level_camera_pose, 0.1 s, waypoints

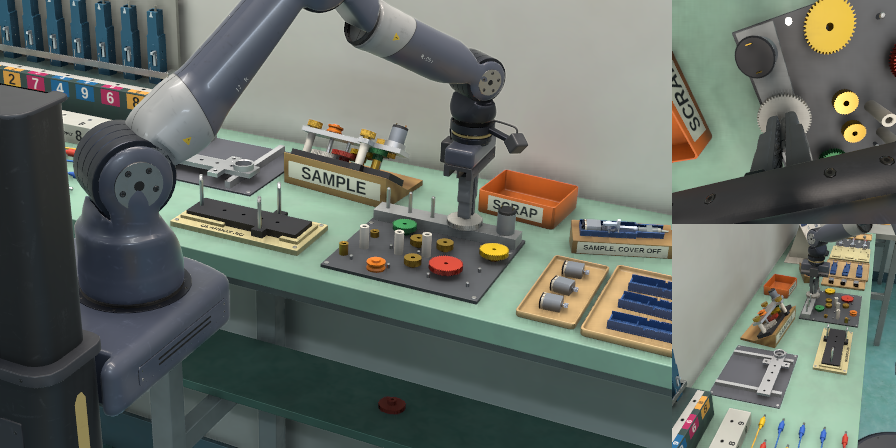R 220 735 1641, 0 100 1, -44 1 -90, 7. Base. Camera 782, 1 42 91, 100 -1 0
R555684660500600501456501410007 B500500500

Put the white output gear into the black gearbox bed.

R555680660500600500456500410000
